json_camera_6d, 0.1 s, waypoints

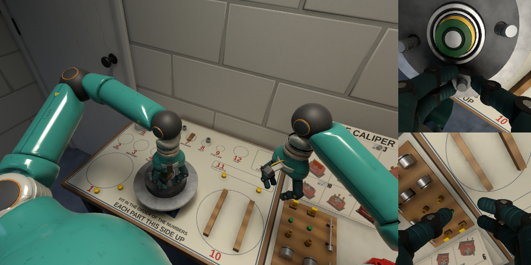R 210 152 589, -5 74 67, -53 -59 61, 28, tips 0 -23 145, 12 22 146, -12 22 146. L -90 155 683, -6 74 67, 98 -8 16, 14, tips 0 15 145, 12 -15 146, -12 -17 147. Base. Camera 710, 5 -74 -67
{"right": {"position": [0.210, 0.152, 0.589], "rotation": [-0.848, 0.326, -0.418, -0.528, -0.586, 0.614], "gripper": 0.028, "thumb": [0.000, -0.023, 0.145], "index": [0.012, 0.022, 0.146], "middle": [-0.012, 0.022, 0.146]}, "left": {"position": [-0.090, 0.155, 0.683], "rotation": [-0.172, -0.672, 0.720, 0.984, -0.076, 0.164], "gripper": 0.014, "thumb": [0.000, 0.015, 0.145], "index": [0.012, -0.015, 0.146], "middle": [-0.012, -0.017, 0.147]}, "base": [0.000, 0.000, 0.000]}

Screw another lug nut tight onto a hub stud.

{"right": {"position": [0.210, 0.152, 0.589], "rotation": [-0.848, 0.327, -0.416, -0.528, -0.588, 0.612], "gripper": 0.029, "thumb": [0.000, -0.022, 0.145], "index": [0.012, 0.022, 0.146], "middle": [-0.012, 0.022, 0.146]}, "left": {"position": [-0.090, 0.156, 0.683], "rotation": [0.105, -0.667, 0.738, 0.993, 0.112, -0.041], "gripper": 0.000, "thumb": [0.000, 0.005, 0.141], "index": [0.012, -0.010, 0.144], "middle": [-0.012, -0.008, 0.144]}, "base": [0.001, 0.000, 0.000]}
